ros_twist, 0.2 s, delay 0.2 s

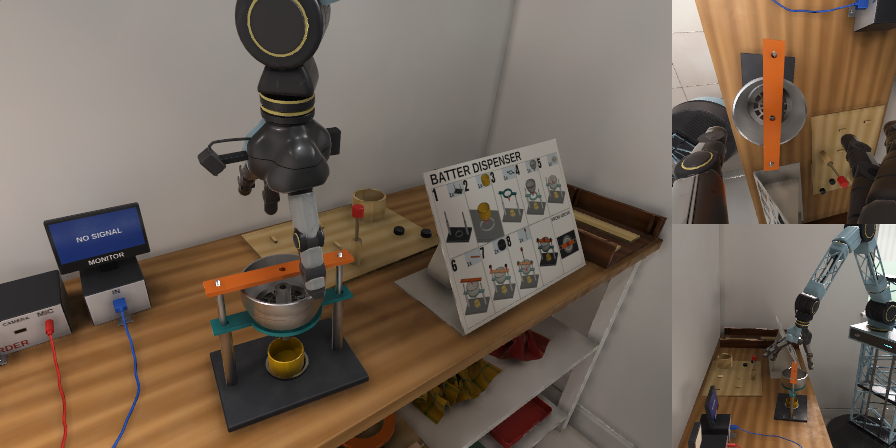R 697 -21 238, 9 -14 -99, 72 -67 16, 152, tips 0 -90 177, 30 124 157, 0 90 178, -30 124 157. Camera 465 406 520, 32 -82 -47, -93 -37 2

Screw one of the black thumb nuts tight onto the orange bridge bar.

twist: {linear: {x: -0.009, y: -0.046, z: 0.016}, angular: {x: 0.00, y: 0.00, z: 0.11}}
gripper: {position: 0.144}
thumb: {thumb_x: 0.000, thumb_y: 0.036, thumb_z: -0.002}
index: {index_x: 0.000, index_y: 0.000, index_z: 0.000}
middle: {middle_x: 0.000, middle_y: -0.038, middle_z: 0.001}
ring: {ring_x: 0.000, ring_y: 0.000, ring_z: 0.000}
